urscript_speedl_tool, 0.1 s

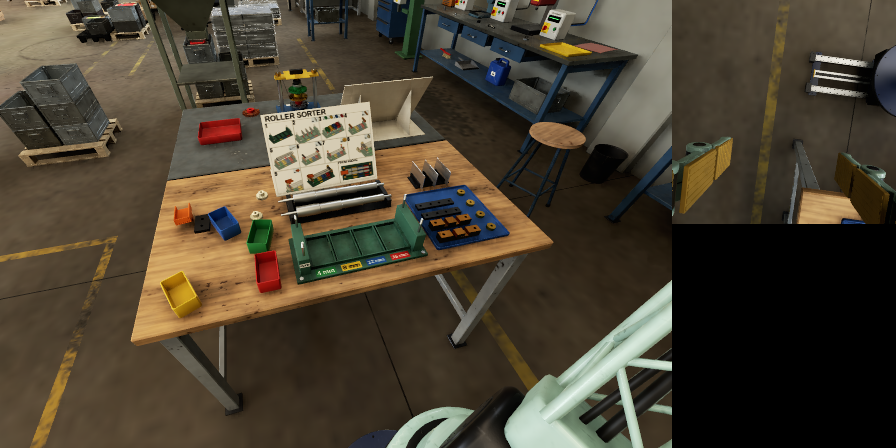R 864 391 479, 0 100 0, -97 0 -26, 121. Base. Head -15 45. Camera 738, 0 71 71, 100 0 0

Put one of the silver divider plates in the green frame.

speedl(in_tool([-0.186, 0.113, 0.059, -0.05, 0.02, 0.01]), a=5)
rq_move(137)
set_base([0.000, 0.000, 0.00])
set_head([0.00, 0.00])
